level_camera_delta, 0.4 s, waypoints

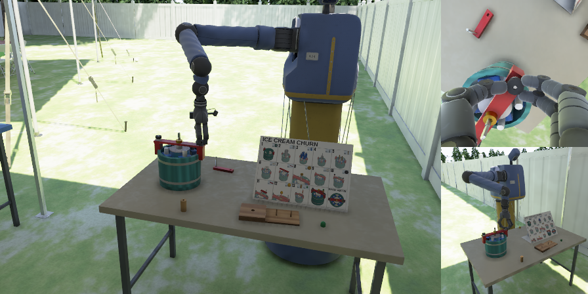R -89 596 1670, -1 100 3, 22 3 -97, 20, tips 0 -24 159, 15 21 160, -15 17 160. Base. Camera 822, 0 35 94, 100 -1 0

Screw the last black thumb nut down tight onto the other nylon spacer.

R503500502499593503485t500509496i500492497m500495498 B500500500
